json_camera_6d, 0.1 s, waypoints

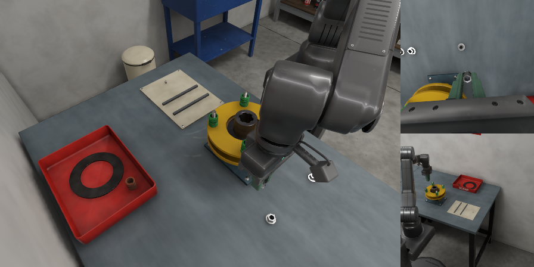R 122 92 497, 1 65 76, -76 50 -42, 16. Base. Camera 581, -1 -64 -77
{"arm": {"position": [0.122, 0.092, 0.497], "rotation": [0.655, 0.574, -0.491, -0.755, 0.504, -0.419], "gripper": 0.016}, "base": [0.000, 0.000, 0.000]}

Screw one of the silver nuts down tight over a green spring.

{"arm": {"position": [0.116, 0.058, 0.495], "rotation": [0.913, 0.306, -0.269, -0.408, 0.700, -0.586], "gripper": 0.008}, "base": [0.000, 0.000, 0.000]}
